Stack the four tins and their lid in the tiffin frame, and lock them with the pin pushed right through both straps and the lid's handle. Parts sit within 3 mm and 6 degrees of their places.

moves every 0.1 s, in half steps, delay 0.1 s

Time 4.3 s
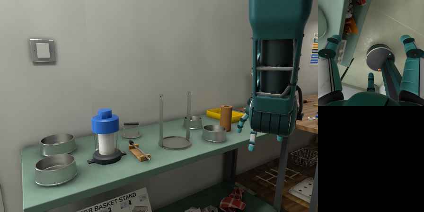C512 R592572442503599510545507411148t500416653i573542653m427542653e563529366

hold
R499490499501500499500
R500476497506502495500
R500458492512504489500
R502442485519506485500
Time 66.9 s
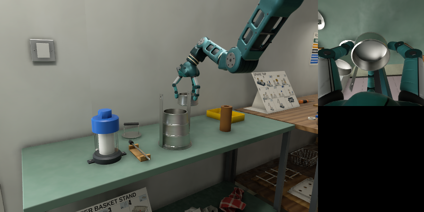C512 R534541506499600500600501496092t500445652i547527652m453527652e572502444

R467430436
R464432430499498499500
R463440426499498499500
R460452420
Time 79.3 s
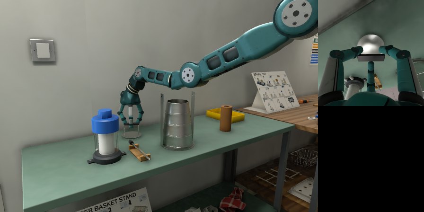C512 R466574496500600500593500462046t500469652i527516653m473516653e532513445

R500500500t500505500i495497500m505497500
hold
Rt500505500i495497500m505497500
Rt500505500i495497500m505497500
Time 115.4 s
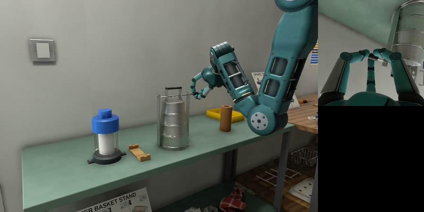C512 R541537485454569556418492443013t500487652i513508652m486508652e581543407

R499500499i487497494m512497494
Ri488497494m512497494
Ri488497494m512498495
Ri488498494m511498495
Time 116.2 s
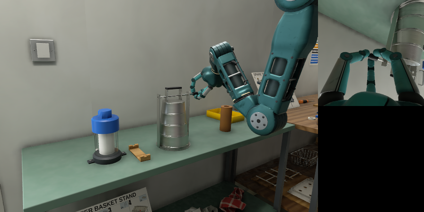C512 R541537484454569555419492443013t500487652i513508652m486508651e581543407

R493500495i487497494m512497494
R492500497i487497494m512498495
R490500495i487497494m512498495
R489500494i488498494m512498495
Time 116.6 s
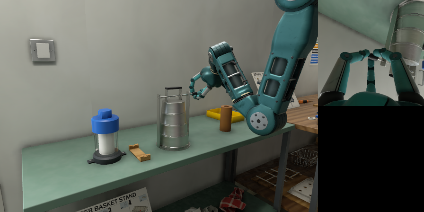C512 R540537484454570555419492443013t500487652i513508652m486508651e580543407

R492498494i488498494m512498495
R493498495i488498495m512498495
Ri488498495m512498495
Ri488498495m512498495
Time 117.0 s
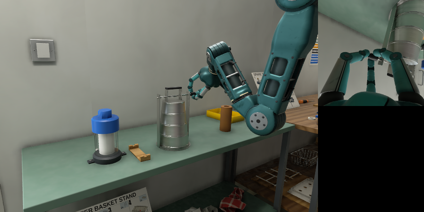C512 R538537482454569555418492443013t500487652i513508652m486508651e580543406

Ri487497494m512498495
Ri487497494m512498495
R500500500i487497494m512498495
R495500497i487497495m512498495
R489500494i487497495m512498495
R486500491i488498495m512498495
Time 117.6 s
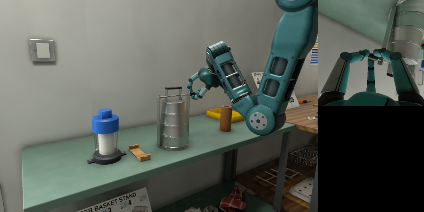C512 R537537482454569555419492443013t500487652i513508652m486508651e580543406

R488500492i488498494m512498495
R490500495i488498494m512498495
Ri488498494m512498495
Ri488498494m511498495
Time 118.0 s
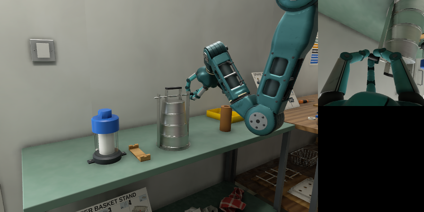C512 R535537481454569555418492443013t500487652i513508652m486508651e579543406

R499500499t500502499i490498495m509499496
Rt500501500i491498496m508499497
Ri490498496m508499497
Ri492498497m506499498
Rt500501499i497499499m502500499
Rt500500499i501500500m499500500
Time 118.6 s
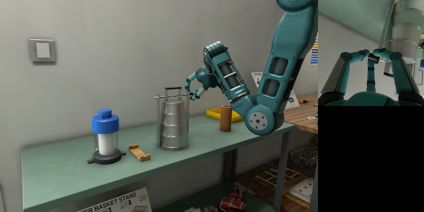C512 R535537481454569555418491443014t500487652i513508652m486508652e579543406

Rt500499500
Rt500498500i502501500m498501500
Rt500497500
Ri501501499m498501500
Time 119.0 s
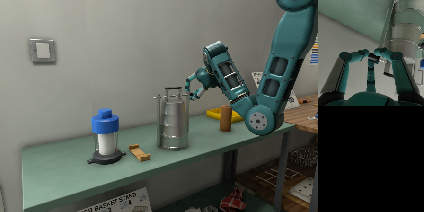C512 R535537481454569555419491443018t500485652i516509652m484509651e579543406

Rm498501500
R500498500m497501500
R506492495497500497500
R513484491495500494500
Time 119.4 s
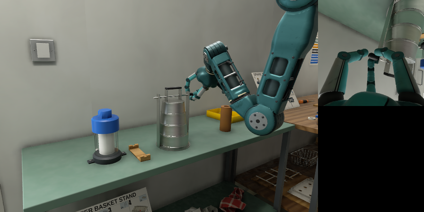C512 R535537481454570555419491443020t500483652i516509652m483510651e579543406

R520480493489500488500
R529480496487500485500t500495501i503502501m497502501
R544480507489502485500t500489501i508505501m492504501
R561484518496504487500t500484501i513507501m488507501
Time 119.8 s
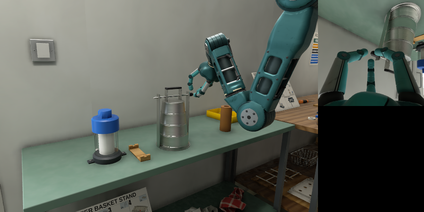C512 R540533479460577550418494443025t500481652i517510652m480511652e575542411

R571486525502504487500t500482500i515509500m485509500
R572488527506504489500t500482500i516509500m484509500
R555492523506504492500t500485500i514508500m486508500
R539496516506504495500m492504500
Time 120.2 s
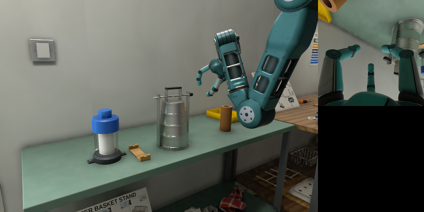C512 R556530485468579552416502446070t500456653i537521653m462522652e577541416

R519498510503502497500
hold
hold
hold
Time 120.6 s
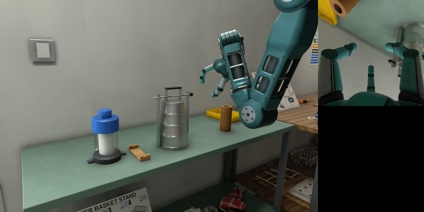C512 R558530486469579553416504446079t500452653i541524652m458524652e578541416

hold
hold
hold
hold
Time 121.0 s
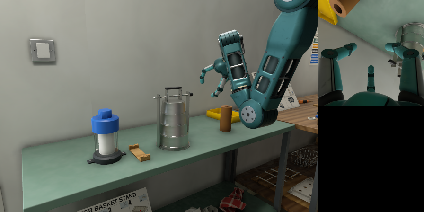C512 R558530486469579554416504446079t500452653i541524652m458524652e578541416

hold
hold
hold
hold
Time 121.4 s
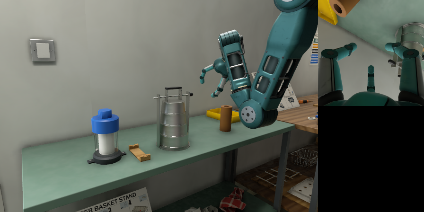C512 R558530486469579554416504446079t500452653i541524652m458524652e578541416

done
